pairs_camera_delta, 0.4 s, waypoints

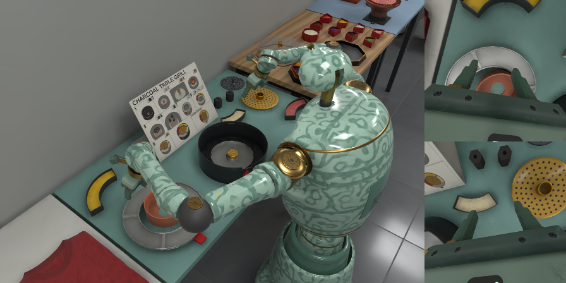R 169 -228 1734, -30 52 80, 63 -52 58, 72. L -269 164 1326, -25 58 77, 48 -62 62, 66. Base. Camera 1130, 0 -74 -67

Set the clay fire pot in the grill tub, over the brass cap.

R: position x=+0 y=+0 z=+1 rotation rx=+0.0 ry=-0.1 rz=-0.1 | L: position x=+0 y=+0 z=+0 grip=+1 | base forward=+7 left=-91 turn_left=+10.7
